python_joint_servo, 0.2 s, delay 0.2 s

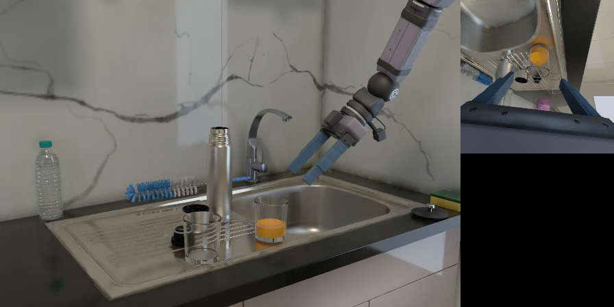R joints 42 41 111 86 38 -137, 531 -198 1009, 65 24 -72, -33 94 2, 110. Torso joints 941. Camera 483 918 1286, 19 -96 -21, -98 -19 0
arm.servo_j([0.734, 0.719, 1.939, 1.495, 0.667, -2.391])
arm.gripper.move(0.110)
torso.move(0.941)

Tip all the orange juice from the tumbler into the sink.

arm.servo_j([0.743, 0.816, 1.908, 1.639, 0.748, -2.590])
